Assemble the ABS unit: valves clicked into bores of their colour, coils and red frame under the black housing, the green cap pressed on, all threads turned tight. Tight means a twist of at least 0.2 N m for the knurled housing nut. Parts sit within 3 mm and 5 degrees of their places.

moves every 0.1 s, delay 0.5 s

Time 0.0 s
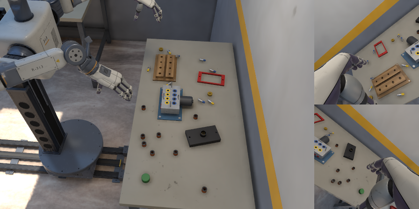C551 R460696423500600500600500492096t515488623i521606624m504606625r487607622l472604602e363650384 L487702551500600500400500508096t515512623i521394624m504394625r487393622l472396602e432691621

hold
Lm500502500
Li498500500m500519499r500511501l500502501
Li496500500m500544485r500542494l502524507
Li495500500m501555462r502564467l506554496
Lm502542456r503551448l507561468
Li498500500m502518469l504538454
Lm501504487r501504479l502512463
Lm500501494l500500483
Lt500499500i500501500m500500495r500500495l501500494
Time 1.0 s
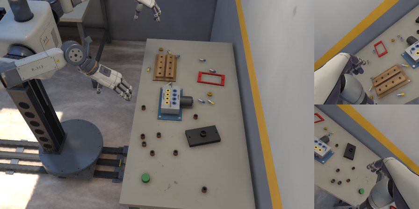C551 R460696423500600500600500492096t515488623i521606624m504606625r487607622l472604602e363650384 L487702551500600500400500508086t515512623i518395624m504427618r487422620l473410608e432691621

L500509500502501500500t500488501i500511501
L499522499505501499500t500486501i500512501
L498539499508502499500t500485501i500515501
L498551498510503498500t500487500i500514500
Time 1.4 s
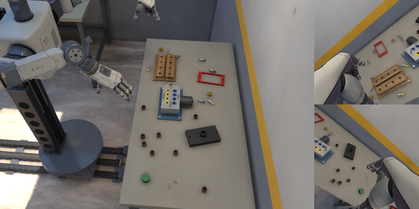C551 R460696423500600500600500492096t515488623i521606624m504606625r487607622l472604602e363650384 L487702551500600500400500508072t515512623i516395624m506456579r490461571l479461563e432691621

L498559498512504498500t500487500i500513500
L498562498513504498500t500487500i500512500e500520500
L498562498513504498500t500488500i500512500
L498561498513504498500t500490500i500512500
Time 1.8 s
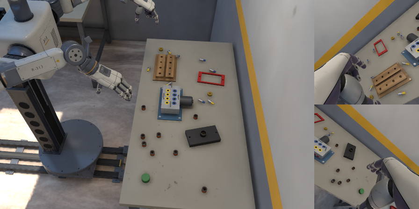C551 R460696423500600500600500492096t515488623i521606624m504606625r487607622l472604602e363650384 L487708551501600504400500509054t515500624i516406625m506456574r490460567l479461559e432693621

L497561497513504497500t500491500i500512500
L497561498513504497500t500491500i500504500
L497561498513504498500t500495500i500505500e504522488
L498562498513504498500t500496500e504522487
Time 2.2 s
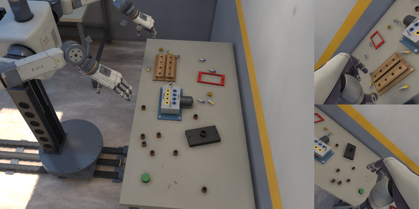C551 R460696424500600500600500492096t515488623i521606624m504606625r487607622l472604602e363651384 L486731551504598521401501514031t515485624i516422625m506456574r490460567l479461559e432701621

L498556498511504498500t500497499i500505499e504520486
L498547499509503498500t501483495i502516495m500500498r500499498l500499498
L499529499506502498500t500494498i500506498m500500499r500499499l500499500
L499513500t501487496i502512496m500500497r500500497l500499498
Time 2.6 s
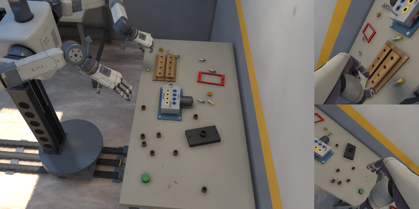C551 R460696423500600500600500492096t515488623i521606624m504606625r487607622l472604602e363651384 L486755551508592538402501520014t515474625i516434625m506456574r490460567l479461559e434710618

Lt499508503i498490503m500500501r500500501l500500502
hold
Li498490503l500500501
L500501499502500500500m500500501
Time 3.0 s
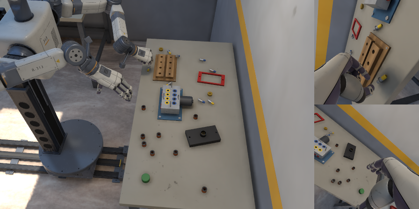C551 R460697423500600500600500492096t515488623i521606624m504606625r487607622l472604602e363650384 L485776551512586550403500524000t516464622i517445623m506456573r490460566l479461558e435718613

L501504499507501498500
L502507498513503496500l500501500
L503509497517504495500
L503510497518504495500
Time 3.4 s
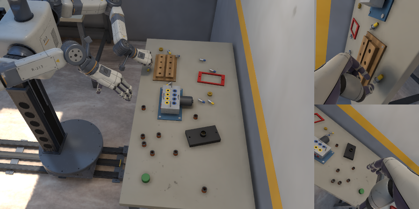C551 R460696423500600500600500492096t515488623i521606624m504606625r487607622l472604602e363650384 L485777551513585551403500525005t515468624i515438625m506456574r490460566l479461560e435720612

L502511497518503495500
L502511498517503495500
L501512498513502496500e506505482
L501513499508502497500e503505488
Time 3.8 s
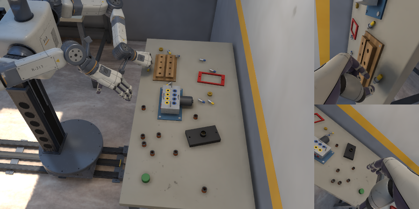C551 R460696424500600500600500492096t515488623i521606624m504606625r487607622l472604602e363650384 L485779551517578560404500527008t515470625i515437625m506456574r490460566l479461559e437721609

L500513500e501504493
L500511500
L500507500
hold
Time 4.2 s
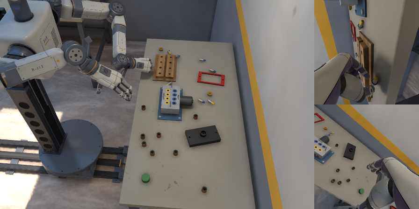C551 R460696423500600500600500492096t515488623i521606624m504606625r487607622l472604602e363650384 L487783550525560576405500532008t515470625i515437625m506456574r490460566l478461559e440724600

hold
Lt501500500
Lt501498500i500501500
L500503500500500501500t501494500i500504500
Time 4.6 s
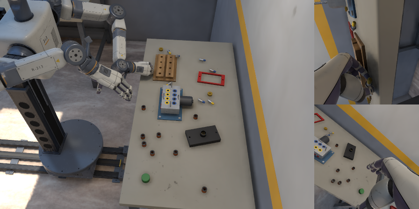C551 R460696424500600500600500492096t515488623i521606624m504606625r487607622l472604602e363650384 L487787550527555579405500533008t514470625i515438625m506456574r490460566l478461559e441726596

Li501505500
Lt501494500i501505500
Lt501494500i501507500
Lt501495500i501507500
L499504501t501498499i501504499
Lt501494498i502508497m500500499r500500499
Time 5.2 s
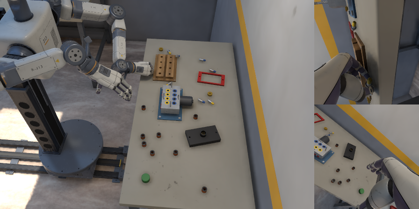C551 R460696423500600500600500492096t515488623i521606624m504606625r487607622l472604602e363650384 L487787550527555579405501532006t514468625i515438626m506456574r490460566l478461559e441726596

Lt501489496i502513495m500500497r500500497l501499498
Lt501488496i502515495
Lm500500497r500500497l501499497
L499501501499500502500m500500497r500500497
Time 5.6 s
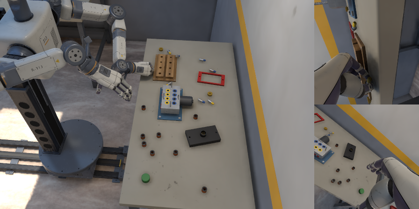C551 R460696423500600500600500492096t515488623i521606624m504606625r487607622l472604602e363650384 L487786550528555579405501532000t515463625i515440627m506456574r490460566l478461559e441726596

L499497501i503515495m500500497l500500498
L499489501496500502500m500500497r500500497l500500498
L500480500493500503500t501490497i502513496m500500497r500500497l500500498
L503476494488500504500t501494498i501509497m500500497l500499498
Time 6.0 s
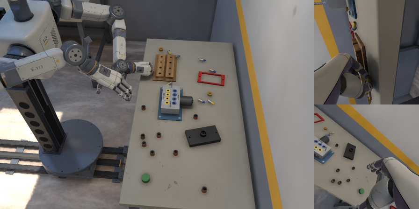C551 R460696423500600500600500492096t515488623i521606624m504606625r487607622l472604602e363650384 L487786550528555579405501532000t515461624i515440626m506456572r490460564l479461558e441726596

L507478484484500506500t501495498i501508497m500500497r499499498
L510482476482500507500t501494498m500500499
L513485470481500507500i501506498r500499500e504493497
L514487467481500507500t501492498m500500501e505494494
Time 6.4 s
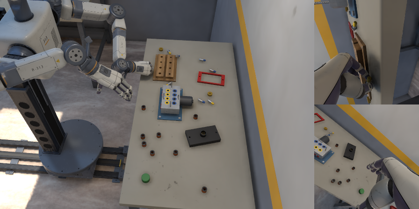C551 R460696423500600500600500492096t515488623i521606624m504606625r487607622l472604602e363650384 L487785550527557578405500533000t515462624i516441626m506456569r490460561l479460555e441725597

L513487467481500506500
L512488468481500506500t501491498i500508498
L513488469481500506500t501492498
L513489468481500507500t501493498i501507498l500500501
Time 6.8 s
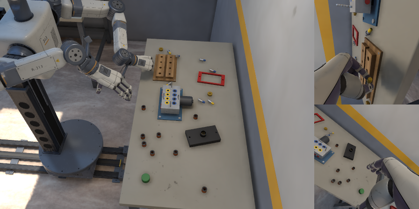C551 R460696424500600500600500492096t515488623i521606624m504606625r487607622l472604602e363650384 L489777545522573565405500533000t515464625i516442626m506456565r490459558l479459553e441721601

L513489468481500507500i501508498
L513489468481500506500e503501490
L514488469481500506500
L514488469481500506500
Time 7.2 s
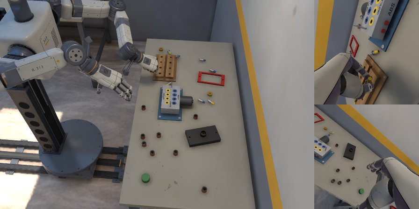C551 R460696423500600500600500492096t515488623i521606624m504606625r487607622l472604602e363650384 L494773531515589543405500533000t515463625i516441626m506456566r490459559l479459553e443720598

L513490468481501506500t501492498i501509497l500500499
L513490468481500506500t501493498i501508497m500500499
L513490468481500506500t501492498i501509497r499499499
L513490469481500506500t502490497i502510497
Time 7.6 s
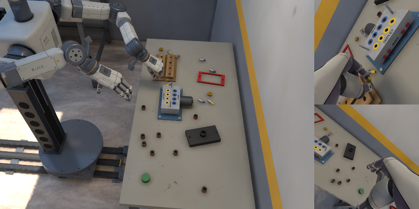C551 R460696423500600500600500492096t515488623i521606624m504606625r487607622l472604602e363650384 L499769517506598519405499533000t515463625i516441626m506456566r490459559l478459554e444721594

L513490469481500506500t501491497i501508497m500500499
L513491468481500507500t501490497i501510497r500499499l501500499e502505481
L513491468481500507500t501491497i501509497m500500499e502505479
L512495471481500506500t501490497m500500499e500508481
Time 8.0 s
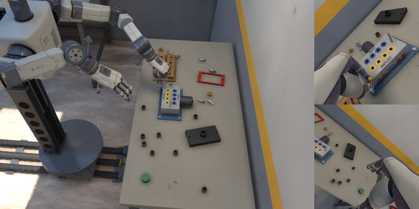C551 R460696424500600500600500492096t515488623i521606624m504606625r487607622l472604602e363650384 L504764503497600493406499533000t515463625i516442626m507456566r490459559l478459553e445723589

L510502475481500506500t502489496i502511496r500500499l500499499
L507512484482500506500t501488496i502512496m500500498
L504523494483499505500t501487496i502513496r500500499
L502522500487499504500
